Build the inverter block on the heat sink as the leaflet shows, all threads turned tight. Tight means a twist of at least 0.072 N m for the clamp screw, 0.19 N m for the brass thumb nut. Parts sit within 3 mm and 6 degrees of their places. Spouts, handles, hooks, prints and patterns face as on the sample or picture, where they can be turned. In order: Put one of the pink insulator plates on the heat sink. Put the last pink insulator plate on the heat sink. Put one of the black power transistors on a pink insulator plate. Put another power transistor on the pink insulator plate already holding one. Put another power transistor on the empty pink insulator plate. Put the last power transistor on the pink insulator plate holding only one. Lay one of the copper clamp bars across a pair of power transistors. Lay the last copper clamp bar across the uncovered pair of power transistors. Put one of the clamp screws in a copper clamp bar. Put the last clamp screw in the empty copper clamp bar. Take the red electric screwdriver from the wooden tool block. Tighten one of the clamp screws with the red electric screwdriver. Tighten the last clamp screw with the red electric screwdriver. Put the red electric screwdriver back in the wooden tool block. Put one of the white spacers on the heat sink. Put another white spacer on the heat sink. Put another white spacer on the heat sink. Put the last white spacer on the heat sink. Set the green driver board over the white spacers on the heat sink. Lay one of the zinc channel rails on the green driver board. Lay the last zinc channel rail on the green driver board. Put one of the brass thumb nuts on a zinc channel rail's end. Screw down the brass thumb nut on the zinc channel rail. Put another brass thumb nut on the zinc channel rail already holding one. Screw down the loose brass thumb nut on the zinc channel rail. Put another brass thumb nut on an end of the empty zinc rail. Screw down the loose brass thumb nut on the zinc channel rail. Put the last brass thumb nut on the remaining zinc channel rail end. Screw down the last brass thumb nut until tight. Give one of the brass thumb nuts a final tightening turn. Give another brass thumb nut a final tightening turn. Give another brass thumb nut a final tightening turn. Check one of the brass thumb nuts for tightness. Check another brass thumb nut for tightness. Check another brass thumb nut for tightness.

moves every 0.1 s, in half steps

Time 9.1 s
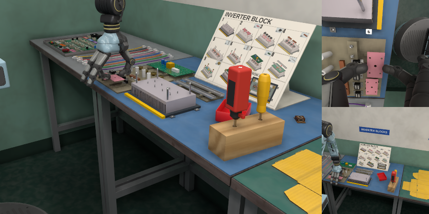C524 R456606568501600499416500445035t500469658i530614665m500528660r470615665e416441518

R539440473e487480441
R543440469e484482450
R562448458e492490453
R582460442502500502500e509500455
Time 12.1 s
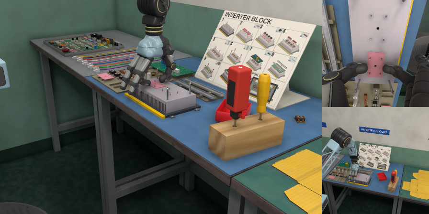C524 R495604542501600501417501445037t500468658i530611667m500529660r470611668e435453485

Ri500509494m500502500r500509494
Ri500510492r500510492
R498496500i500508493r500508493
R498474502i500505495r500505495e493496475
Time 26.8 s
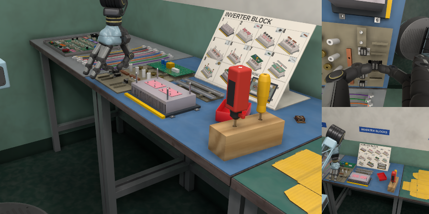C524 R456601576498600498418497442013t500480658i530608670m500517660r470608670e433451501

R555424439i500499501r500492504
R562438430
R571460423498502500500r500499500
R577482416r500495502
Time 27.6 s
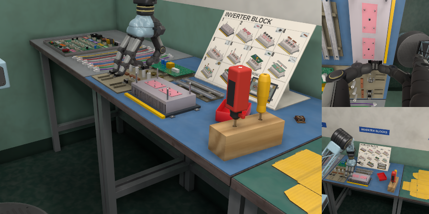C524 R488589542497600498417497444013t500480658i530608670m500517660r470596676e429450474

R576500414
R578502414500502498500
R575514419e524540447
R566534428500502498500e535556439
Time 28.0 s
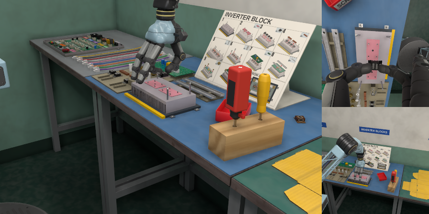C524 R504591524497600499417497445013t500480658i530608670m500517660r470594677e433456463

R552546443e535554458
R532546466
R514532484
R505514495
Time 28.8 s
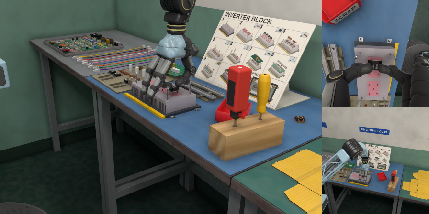C524 R510599517497600498416496445013t500480658i530608670m500517660r470594677e439465457

R500500498502502500500
R500502498508500497500e494510470
R500504498508500497500e497518460
R500508498e502520470
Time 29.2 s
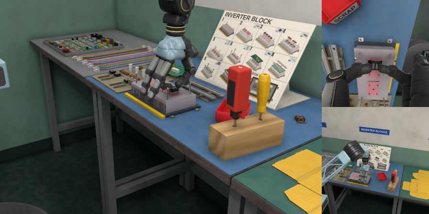C524 R510600517498600502416500446013t500480658i530608670m500517660r470594677e438467452

R500510502502500500500e506516483
R498512500
R500508498
R500504500
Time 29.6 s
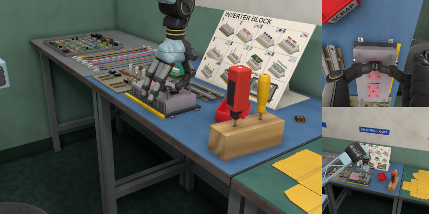C524 R510602517498600502416500445013t500480658i530608670m500517660r470594677e440470450

hold
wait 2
Rt500503498m500496498
Rt500500501m500499500
Rt500499500m500501500
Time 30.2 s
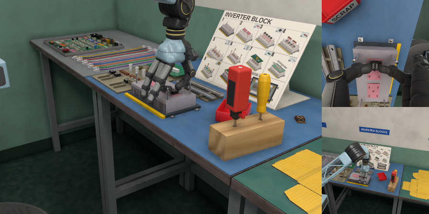C524 R510602517498600502416500445013t500480658i530608670m500517660r470594677e440470450

hold
Rt500498500m500502500
Rt500496500i500508494m500504500r500515492
Rt500497500m500504500r500520489
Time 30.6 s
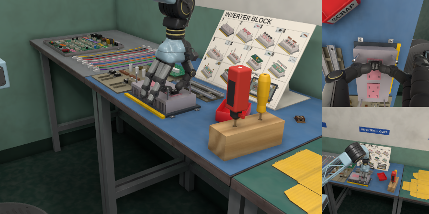C524 R510602517498600502416500445017t500478659i530610669m500519660r470597675e440470450

Ri500509493r500519488
Ri500510492r500516489
Ri500508493r500511491
R497486504r500507494
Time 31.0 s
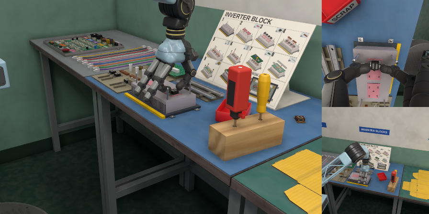C524 R510602517498600502416500445022t500476658i530622659m500521660r470621660e440470450

R493460509i500502498r500504497
R478452531i500505496
R453466564498500500500r500504496
R436488590i500503497
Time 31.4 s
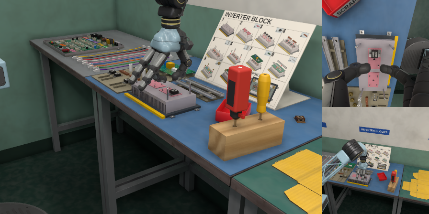C524 R505594524499600502416500446022t500476658i530624657m500521660r470624657e436463454

R431496599
R431498597498500500500e505482556
R431500597e507486558
R431500597
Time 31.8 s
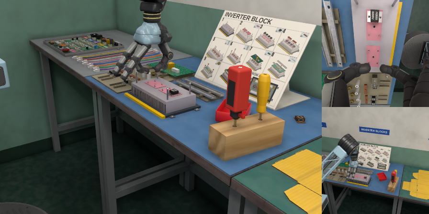C524 R490594545499600500416499446022t500476658i530625657m500521660r470625657e437459467

R431500597498498502500
R431500597
R431500599498500500500
R436510590
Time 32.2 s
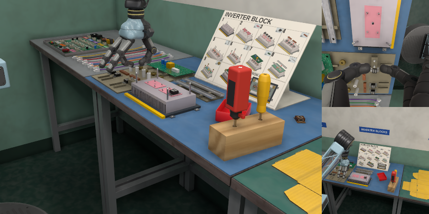C524 R475594566499600499416498445022t500476658i530625657m500521660r470625657e437456482

R445532579
R462550555500500502500
R481552526
R493538507e521524510
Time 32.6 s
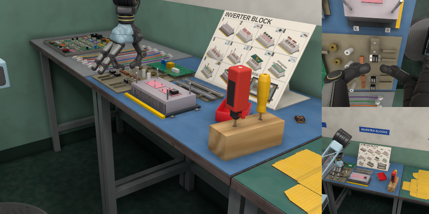C524 R466603578498600498416497446022t500476658i530625657m500521660r470625657e441459494

R500518498
hold
hold
hold
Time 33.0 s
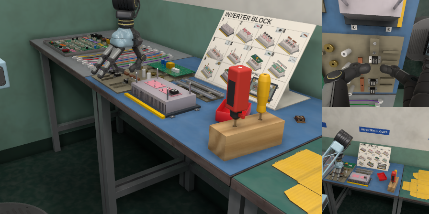C524 R466605578498600499416498445022t500476658i530625657m500521660r470625657e443461494

R500516500
R500532502
R500534502
R500524500
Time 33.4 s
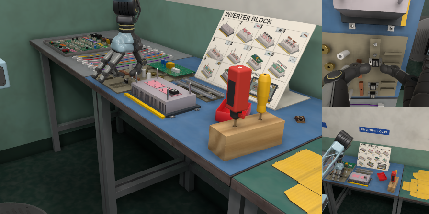C524 R467610578498600499416497445022t500476658i530625657m500521660r470625657e445464496

R500516498
R500514500
R500508500
hold
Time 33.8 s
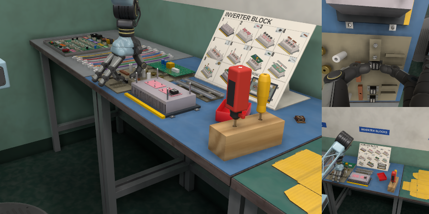C524 R466613578498600499416498445022t500476658i530625657m500521660r470625657e446465497

hold
Rt500502500m500498500
Rt500505500m500495500
Rm500495500
Rt500505500m500495500
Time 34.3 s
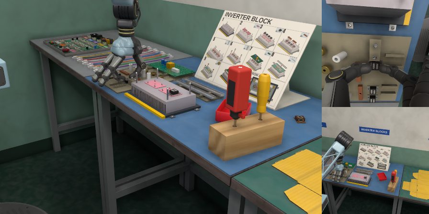C524 R466613578498600499416498445015t500479658i530625657m500518660r470625657e446465497

Rm500495500
Rt500500498i500499501m500497498r500499501
Rt500501498i500494505m500495497r500495505
Ri500493506r500493506
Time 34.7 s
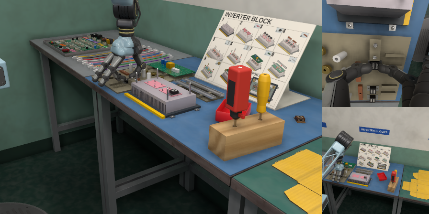C524 R466613578498600499416498445013t500480658i530623658m500516660r470624658e446465497

Rt500504498i500492506m500494497r500493506
R500498500t500505498i500492506m500493497r500492506
R500492500i500492506m500492497r500492506
R500470500i500492505m500492496r500492506
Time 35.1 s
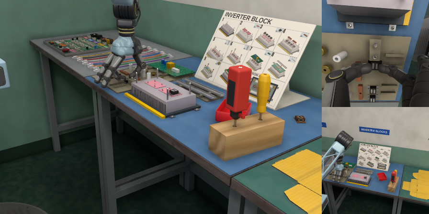C524 R466613578498600499416498445013t500480658i530615665m500516660r470615665e446465497

R502446498t500505497i500492505r500492505
R512424482i500492505r500493504
R524416467i500492505r500495503
R541434443i500492505r500494503
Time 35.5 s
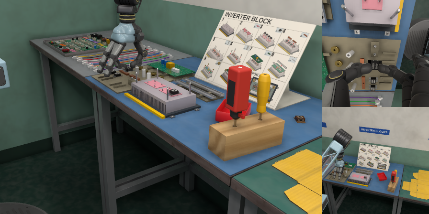C524 R469598575499600499416498445013t500480658i530603672m500516660r470605671e439457490

R555462425i500493504r500494503e486494433
R564484414498500502500
R566496410i500498501r500495502
R564500410
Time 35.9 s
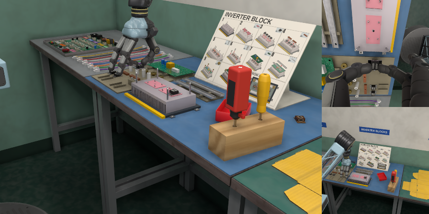C524 R480593560498600498416497445013t500480658i530597676m500516660r470600674e437457476

R566500410i500499500r500496502
R566500410
R564502412
R560508416i500498500e506524449
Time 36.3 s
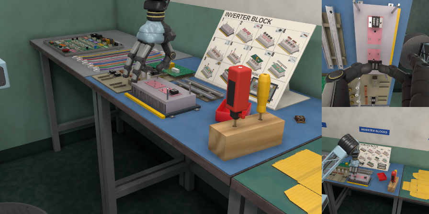C524 R496593538497600498416497445013t500480658i530596676m500516660r470595676e437460464

R556514427500500500500
R535528452
R514534480
R502524496
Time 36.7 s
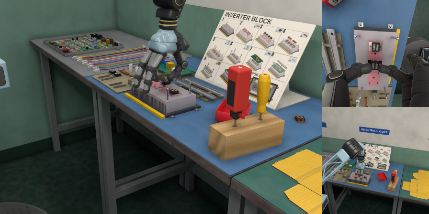C524 R504598527497600499417496445013t500480658i530594676m500516660r470595676e440466458

R500508500
hold
hold
hold
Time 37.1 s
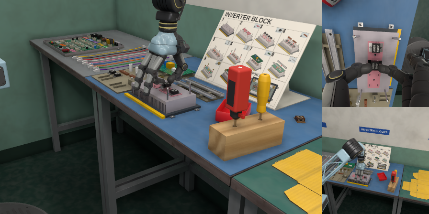C524 R504599527497600498416497445013t500480658i530594676m500516660r470595676e440466458

R500500500502502500500
R498502498506502499500
R498506498
R498508498
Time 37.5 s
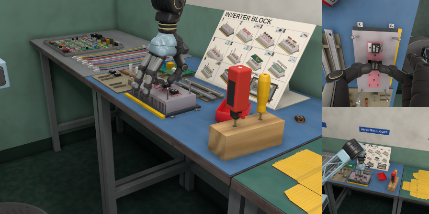C524 R504600527498600501416498446013t500480658i530594676m500516660r470595676e440466456

R500510502
R500510500
hold
R500502500
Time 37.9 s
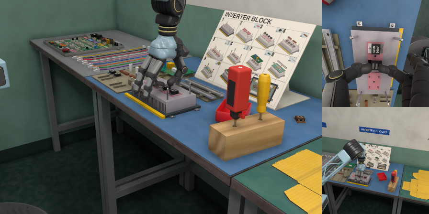C524 R504602527497600501416498446013t500480658i530594676m500516660r470595676e440467456

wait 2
Rt500503499m500496498
Rt500500499m500499500
Rt500499500m500501500
hold
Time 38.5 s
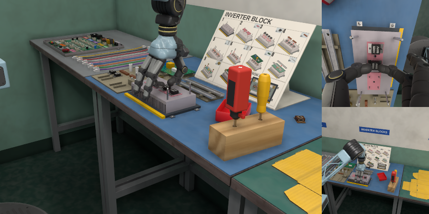C524 R504602527497600501416498446013t500479658i530594676m500516660r470595676e440467456

Rt500498500m500502500
Rt500496500i500514493m500505500r500515492
Rt500497500i500517491r500519489
Ri500521488r500518489
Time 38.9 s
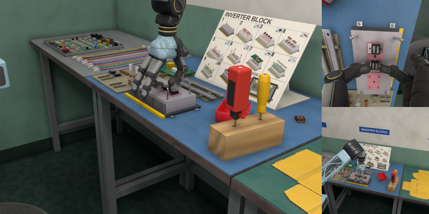C524 R504602527497600501416498446020t500476658i530605671m500520660r470607670e440467456

Ri500514490r500515489
Ri500512491r500512491
R497490504i500508493
R491470511i500506495r500504496
